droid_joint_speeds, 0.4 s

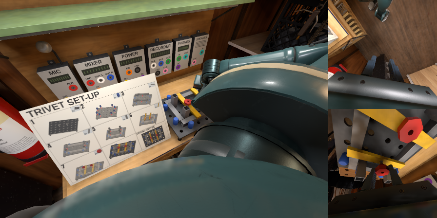R joints 73 113 -98 126 -130 67 -83, 254 -568 121, 16 -45 -88, 94 33 0, 35. L joints 57 89 -50 142 -85 94 80, 272 309 217, 1 -1 -100, -45 89 -1, 36. Torso joints 464. Base. Head -49 48. Camera 81 -59 550, 44 -50 -74, -75 -66 0

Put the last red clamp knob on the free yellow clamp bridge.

[-0.01, -0.02, -0.02, -0.02, -0.02, -0.02, 0.03, 1.00, 0.00, 0.00, 0.00, 0.00, 0.00, 0.00, 0.00, 0.67, 0.000, 0.000, 0.000, 0.000, 0.00, 0.00]
